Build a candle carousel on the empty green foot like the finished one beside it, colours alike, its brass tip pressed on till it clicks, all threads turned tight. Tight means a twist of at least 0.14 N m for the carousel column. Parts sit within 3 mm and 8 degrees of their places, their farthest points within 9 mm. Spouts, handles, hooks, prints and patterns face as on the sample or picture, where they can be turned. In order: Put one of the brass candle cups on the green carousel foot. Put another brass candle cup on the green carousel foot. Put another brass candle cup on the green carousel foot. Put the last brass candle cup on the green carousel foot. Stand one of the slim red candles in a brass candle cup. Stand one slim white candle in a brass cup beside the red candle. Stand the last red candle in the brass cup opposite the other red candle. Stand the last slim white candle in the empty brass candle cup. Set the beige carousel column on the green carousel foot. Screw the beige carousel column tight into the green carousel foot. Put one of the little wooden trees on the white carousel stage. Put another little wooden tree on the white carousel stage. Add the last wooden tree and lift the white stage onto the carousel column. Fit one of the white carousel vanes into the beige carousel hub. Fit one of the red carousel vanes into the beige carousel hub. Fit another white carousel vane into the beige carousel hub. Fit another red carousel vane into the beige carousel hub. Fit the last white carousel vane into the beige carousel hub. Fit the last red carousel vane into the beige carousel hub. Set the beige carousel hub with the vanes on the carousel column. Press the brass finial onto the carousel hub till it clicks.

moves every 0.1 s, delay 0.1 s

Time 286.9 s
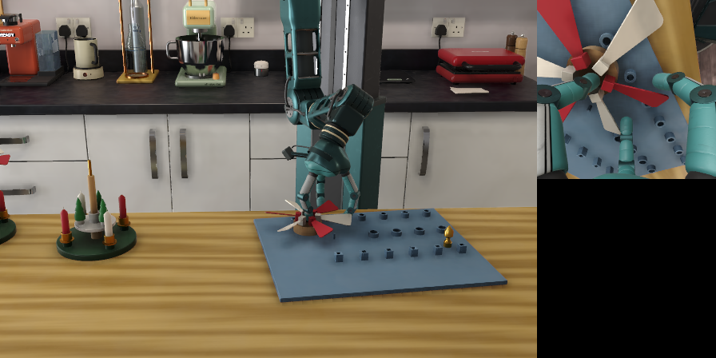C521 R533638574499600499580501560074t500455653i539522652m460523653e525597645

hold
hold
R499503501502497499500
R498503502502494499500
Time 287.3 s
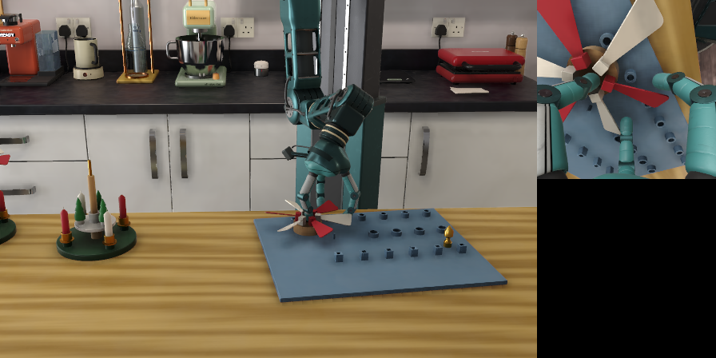C521 R533638574499600499580502560073t500455653i539522652m461523652e525597645

R497503503503490499500
R497503504503487499500
R496503504503484500500
R495503504503483500500
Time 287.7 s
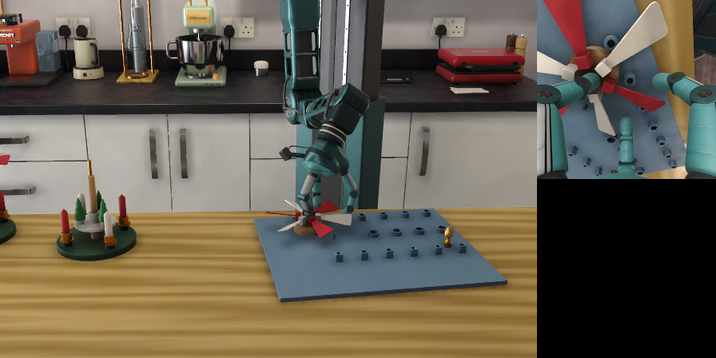C521 R532638575499600500571501571074t500455653i539522652m461523652e524598647

R495503504503484500500
R496503504503486500500
R497503503503489499500t500499500
R498503502502492499500
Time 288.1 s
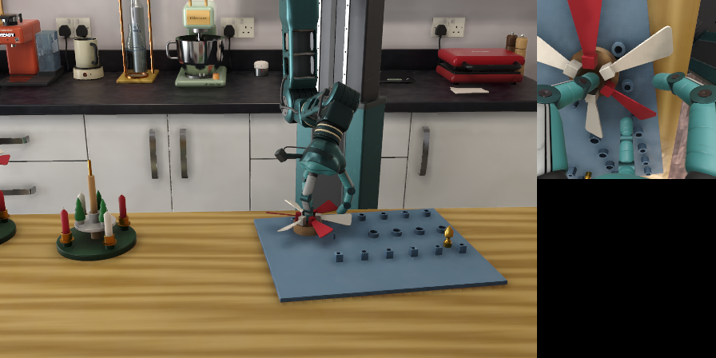C521 R529638577497600502553500585074t500454653i539522652m461523652e522598651

R498504502501493499500
R499504501501494499500
R499503501502496499500
R499503501502496500500t500501500
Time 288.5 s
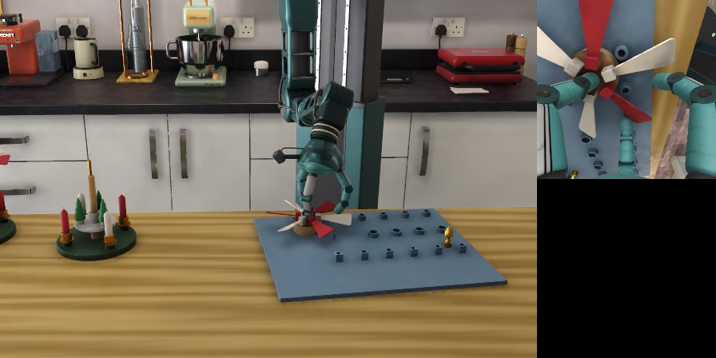C521 R528638577497600502544500590074t500454652i539522652m460523652e521598653

R499503501502497500500
R500503501502498499500m501500500
hold
hold
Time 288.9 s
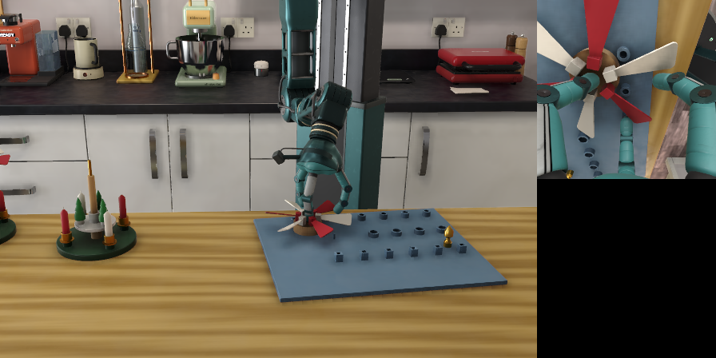C521 R528638577497600502541499591074t500454652i539522652m460523652e521598654

R500503502502498500500
R499503502502496500500
R499503502501496500500
R499503502501497499500t500501501m501499501
